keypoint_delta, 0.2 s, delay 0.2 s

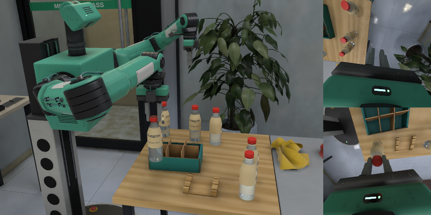R -46 457 1109, -1 100 0, 98 1 -19, 30. L 128 373 1621, 0 100 0, 22 0 98, 15. Base. Camera 1493, -1 35 94, 100 4 0

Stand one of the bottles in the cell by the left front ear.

R514472574507501499495501501 L499500501501500499501500499 B500500500
